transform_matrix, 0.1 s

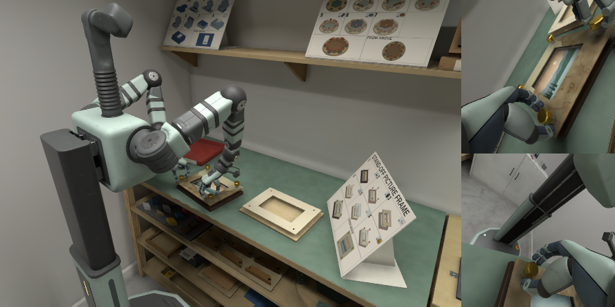R 350 -129 931, 0 0 -100, -85 52 0, 36, tips 13 15 104, 20 64 105, 5 64 105, -8 34 55. L 366 86 930, 0 1 -100, -95 31 0, 36, tips 13 -15 104, 20 -64 105, 5 -64 105, -9 -34 55. Base. Camera -343 -886 1617, 66 61 -43, 68 -74 -1
right matrix: -0.521 -0.853 0.005 0.350 -0.853 0.521 -0.001 -0.129 -0.002 -0.004 -1.000 0.931; gripper: 0.036; thumb: 0.013 0.015 0.104; index: 0.020 0.064 0.105; middle: 0.005 0.064 0.105; ring: -0.008 0.034 0.055
left matrix: -0.310 -0.951 0.000 0.366 -0.951 0.310 0.014 0.086 -0.014 0.004 -1.000 0.930; gripper: 0.036; thumb: 0.013 -0.015 0.104; index: 0.020 -0.064 0.105; middle: 0.005 -0.064 0.105; ring: -0.009 -0.034 0.055
base: 0.000 0.000 0.000

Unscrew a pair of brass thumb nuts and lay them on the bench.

right matrix: -0.682 -0.732 0.003 0.349 -0.732 0.682 -0.001 -0.129 -0.001 -0.003 -1.000 0.932; gripper: 0.037; thumb: 0.014 0.015 0.104; index: 0.020 0.063 0.105; ring: -0.008 0.034 0.056
left matrix: -0.501 -0.865 0.003 0.366 -0.865 0.501 0.014 0.086 -0.014 0.004 -1.000 0.931; thumb: 0.012 -0.015 0.104; ring: -0.009 -0.034 0.054
